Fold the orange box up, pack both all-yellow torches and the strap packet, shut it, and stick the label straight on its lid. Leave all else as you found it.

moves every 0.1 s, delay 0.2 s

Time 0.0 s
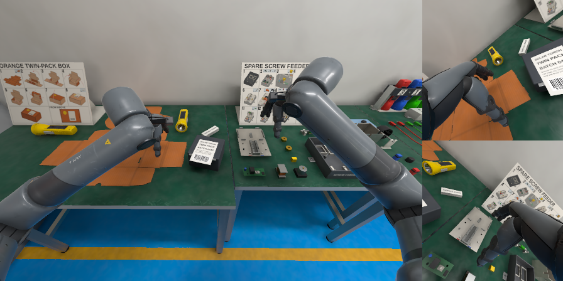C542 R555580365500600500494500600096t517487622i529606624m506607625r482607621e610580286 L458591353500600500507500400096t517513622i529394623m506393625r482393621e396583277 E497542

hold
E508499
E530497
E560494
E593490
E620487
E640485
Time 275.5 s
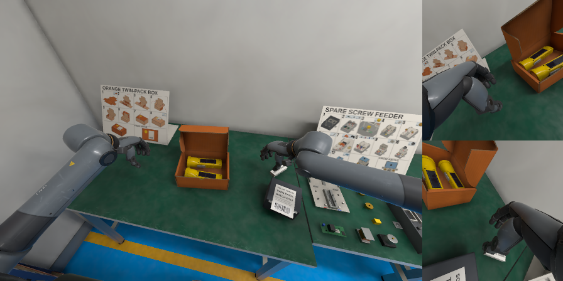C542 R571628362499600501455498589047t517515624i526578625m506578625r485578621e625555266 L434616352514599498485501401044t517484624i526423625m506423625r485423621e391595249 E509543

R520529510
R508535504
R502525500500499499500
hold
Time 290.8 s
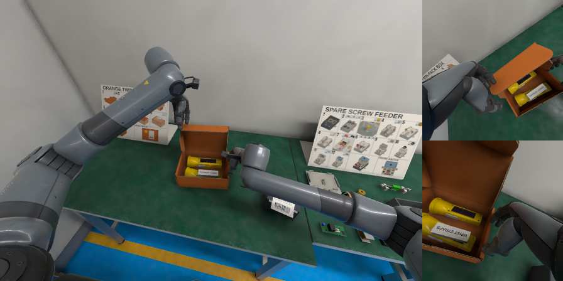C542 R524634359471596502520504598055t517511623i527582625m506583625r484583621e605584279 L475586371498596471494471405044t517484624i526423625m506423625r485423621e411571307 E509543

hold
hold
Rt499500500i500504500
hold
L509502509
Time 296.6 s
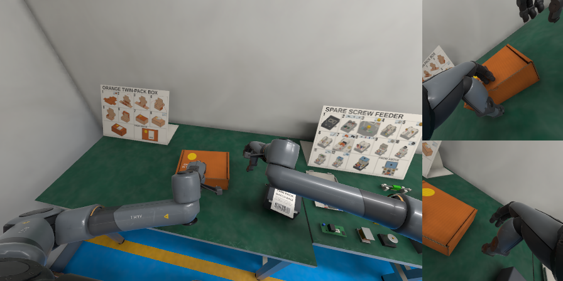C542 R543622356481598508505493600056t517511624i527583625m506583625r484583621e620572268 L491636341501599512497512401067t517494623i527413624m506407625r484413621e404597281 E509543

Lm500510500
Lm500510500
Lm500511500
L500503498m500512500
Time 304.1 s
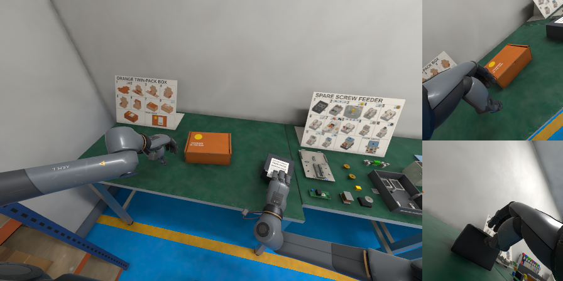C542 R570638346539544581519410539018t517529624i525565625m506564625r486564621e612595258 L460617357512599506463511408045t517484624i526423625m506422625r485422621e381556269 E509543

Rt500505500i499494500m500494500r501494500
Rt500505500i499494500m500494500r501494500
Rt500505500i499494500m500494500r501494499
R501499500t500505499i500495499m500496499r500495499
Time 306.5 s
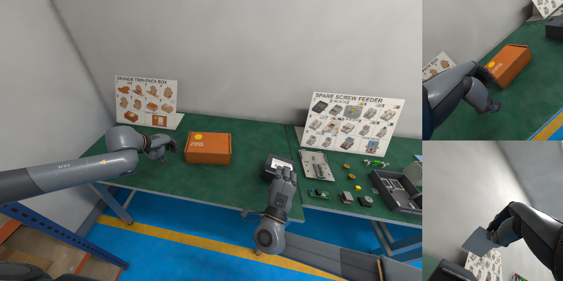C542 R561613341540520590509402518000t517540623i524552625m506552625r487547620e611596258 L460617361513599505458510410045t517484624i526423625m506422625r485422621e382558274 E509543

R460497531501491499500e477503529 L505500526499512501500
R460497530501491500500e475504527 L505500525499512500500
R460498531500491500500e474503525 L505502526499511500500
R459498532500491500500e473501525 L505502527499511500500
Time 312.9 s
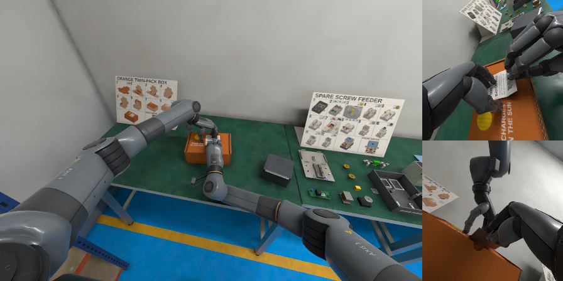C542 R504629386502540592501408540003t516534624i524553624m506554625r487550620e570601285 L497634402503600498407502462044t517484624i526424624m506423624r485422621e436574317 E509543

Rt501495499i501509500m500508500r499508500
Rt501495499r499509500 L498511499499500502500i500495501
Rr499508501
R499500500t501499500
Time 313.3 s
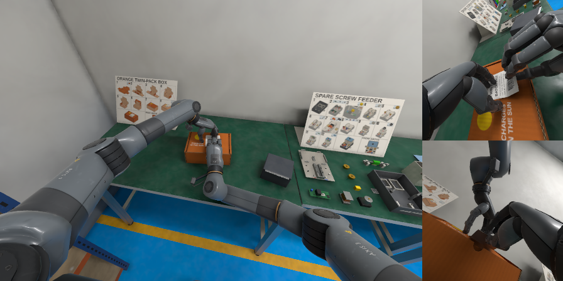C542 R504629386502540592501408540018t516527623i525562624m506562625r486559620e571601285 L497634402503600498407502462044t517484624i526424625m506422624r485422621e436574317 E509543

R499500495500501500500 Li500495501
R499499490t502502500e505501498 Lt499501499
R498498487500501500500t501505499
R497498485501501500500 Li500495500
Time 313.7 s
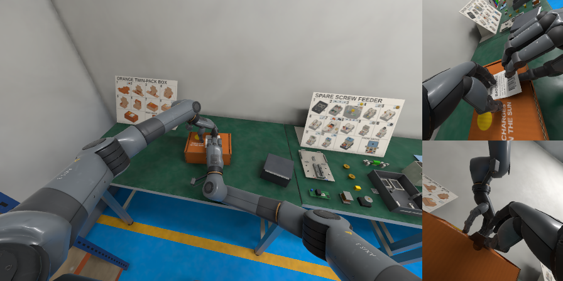C542 R504629383503540592502408540020t517526624i525562624m506563625r486563621e571601284 L497634402503600498407502463045t517484623i526422625m506423624r485422621e436574317 E509543

R499500487502501500500t499504500
R499500488502501499500 Lt500500501
R500499486 Lm500499502
R500499486 Li500498500
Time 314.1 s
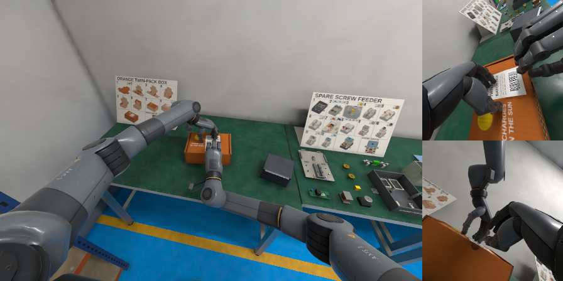C542 R504628377505537593502407537016t517530623i525562624m506563625r486563621e573603282 L497634402503600498407502462047t516485623i527421625m506423624r485422621e436574317 E509543

R500500492 Lt501499500i500502500
Li500504500m500498502
hold
hold
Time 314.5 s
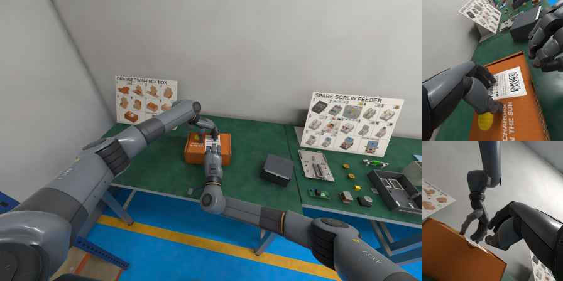C542 R504627373505537593502407537015t517531624i525562624m506563625r486563621e575604281 L497634402503600499407502462046t516485624i526421625m506423624r485422621e436574317 E509543

Lm500497502
Lt501498500
R499502503 Lm500497503
hold
Lm500496503
L497511499498500502500
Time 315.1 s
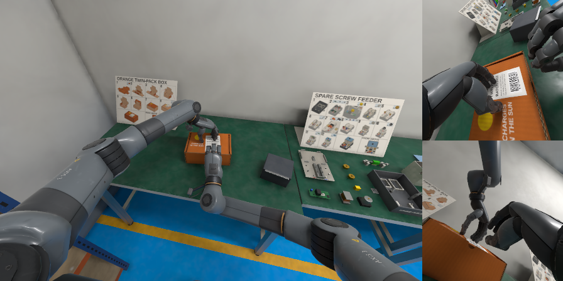C542 R503627373505537593501407537015t517531624i525562624m506563625r486563621e575604281 L497634402503600499407502463044t517484623i526422625m506424624r485422621e436574317 E509543

hold
hold
R515495500496501501500t500495500i500505501m500505500r500505500 Lt500501500m500495502
R531489498491503501500
R538487497489503501500i500504500e538492489 Lt499501500
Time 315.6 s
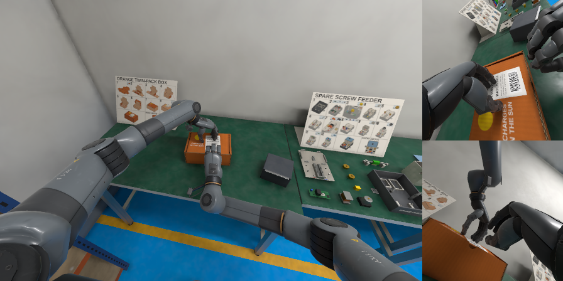C542 R504627373505538592502407538015t517531624i525563624m506563625r486563621e578604280 L497634402503600499407502463044t517483623i526422625m506423624r485422621e436574317 E509543

R538487497490503501500e537490489
R537487497490503501500e534490488
R537487497490503501500e531490486 Lm500495503
R537487497490503501500e529488486 Lt499501500
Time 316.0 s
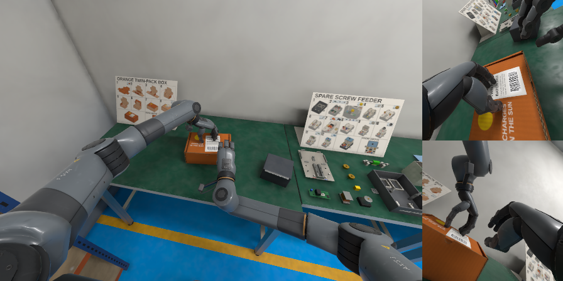C542 R520621371508552585505414551025t517526624i525567624m506568625r486568621e594600275 L497634402503600499407502463045t517484623i526423625m506423624r485422621e435574317 E509543

R534488497490503501500e526488487 L498509499
R521493499494502501500e515492492 L498501498t500501500
L498493494
L499492482
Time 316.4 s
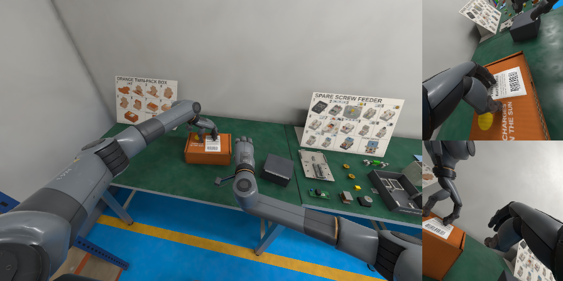C542 R535615368510564576509423563025t517526624i525567624m506568625r486568621e604595270 L496633402502600499407502462045t516484623i526423625m506422625r485422621e434574317 E509543

L498495472m500502499e468500490
L498506477m500504498
L499515491
R501501501 L501513500
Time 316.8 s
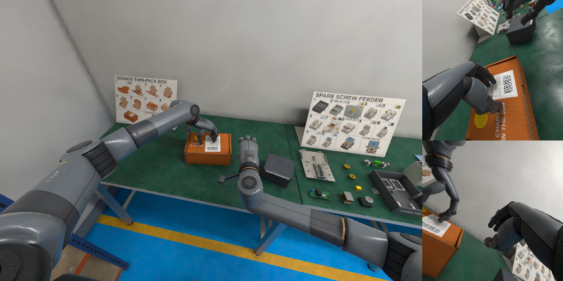C542 R536615368511564576509423563025t517526624i525567624m506568625r486568621e605595269 L496631393501600498407500462047t517485623i526423625m506419626r485422621e425574313 E509543

L500506501t500499500
L498498501
L497491498
L498490485
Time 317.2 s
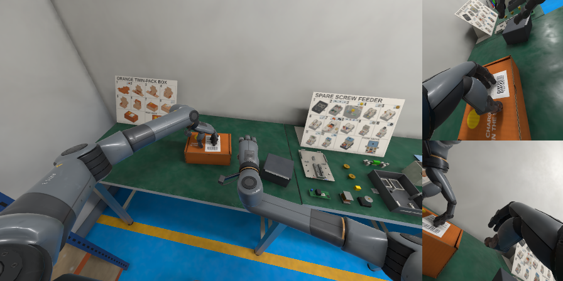C542 R536615368511564576509423563025t517526624i525567624m506568625r486568621e604595269 L496634392502600498407501463045t517484623i526423625m506424624r485422621e424575313 E509543

L498496473
L498507479
L499515492
L501513500
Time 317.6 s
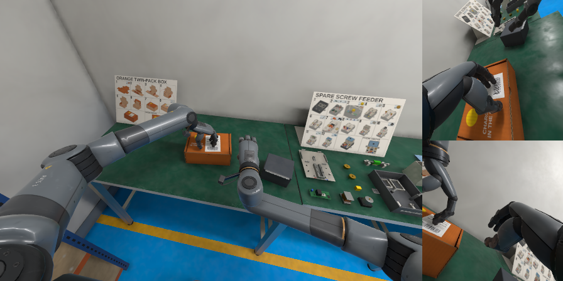C542 R536615368511564576509423563025t517526624i525567624m506568625r486568621e605595269 L495632384501600497407500463045t517484623i526423625m506422625r485422621e418575309 E509543

L500506501
L500499500
L496491501
L477482506501497498500e483489494
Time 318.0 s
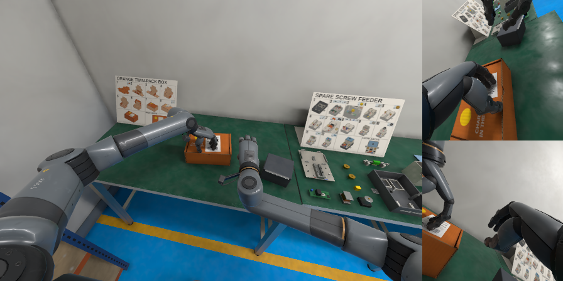C542 R536616368511564576509423563025t517526624i525567624m506568625r486568621e604595269 L495634384501600497407499463045t517484623i526423625m506422625r485422621e418576309 E509543

L457478509502493498500e472486488
L448478510503491498500e469486484
L447479510502491498500
L448479511502492498500
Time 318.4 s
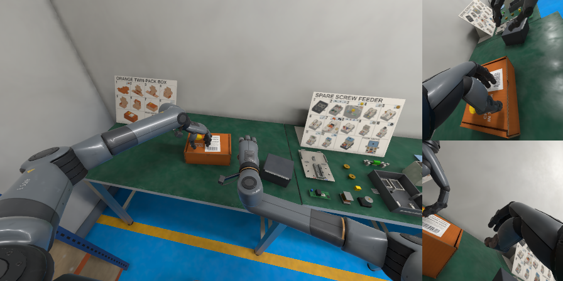C542 R536616368511564576509423563025t517526624i525567624m506568625r486568621e604595269 L483627386503600499410502456045t517484623i526423625m506422625r485422621e408571304 E509543

L449479512502492498500
L448479511502492498500
L451481509502492498500
L470488506501495499500
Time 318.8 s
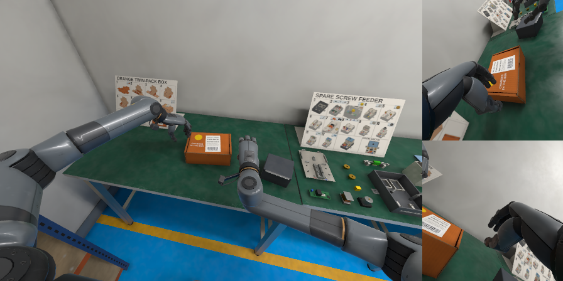C542 R536616368511564576509423563025t517526624i525567624m506568625r486568621e604595269 L457616392506600504417507444045t517484623i526423625m506422625r485422621e398566297 E509543

L490496502
hold
hold
L501500500
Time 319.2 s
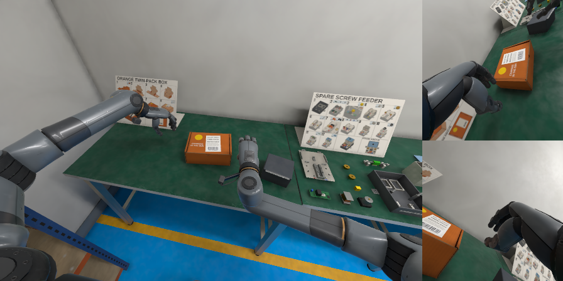C542 R536616368511564576509423563025t517526624i525567624m506568625r486568621e605595269 L450613393507600505420509440045t517484623i526423625m506422625r485422621e396564295 E509543

hold
R499499499
R500499498
hold
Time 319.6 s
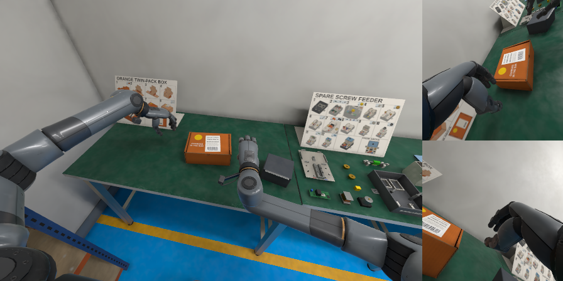C542 R536616368511564576509423563025t517526624i525567624m506568625r486568621e605595269 L450613393507600505420509440045t517484623i526423625m506422625r485422621e396564295 E509543

hold
hold
hold
hold
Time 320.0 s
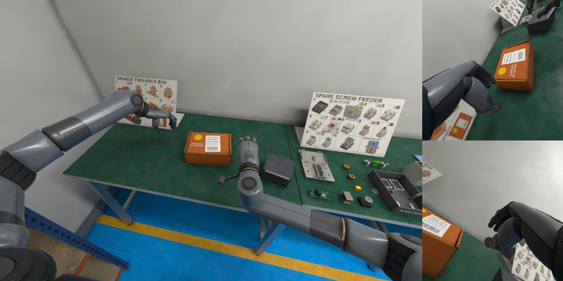C542 R536616367511564576509423563025t517526624i525567624m506568625r486568621e605595269 L450613393507600505420508441045t517484623i526423625m506422625r485422621e396564295 E509543

hold
hold
hold
hold
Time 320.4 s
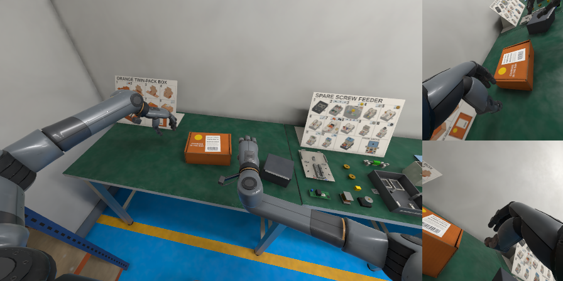C542 R536616368511564576509423563025t517526624i525567624m506568625r486568621e605595269 L450613393507600505420508441045t517484623i526423625m506422625r485422621e396564295 E509543

hold
hold
hold
hold
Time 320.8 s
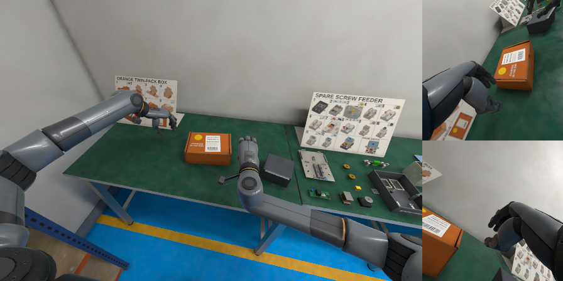C542 R536616368511564576509423563025t517526624i525567624m506568625r486568621e605595269 L450613393507600505420508441045t517484623i526423625m506422625r485422621e396564295 E509543

done
